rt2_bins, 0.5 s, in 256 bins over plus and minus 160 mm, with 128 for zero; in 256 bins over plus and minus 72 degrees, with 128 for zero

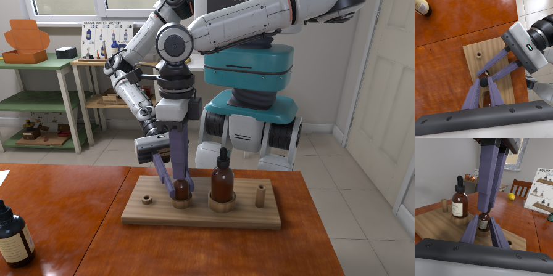R 527 7 60, 63 73 -26, 75 -66 0, 33. L 529 10 111, 0 0 -100, -96 -28 0, 23. Base. Camera 974 274 446, -81 -37 -45, -41 91 0

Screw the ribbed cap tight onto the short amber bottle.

0 128 128 128 128 128 128 255 128 128 127 128 128 79 254 128 128 128
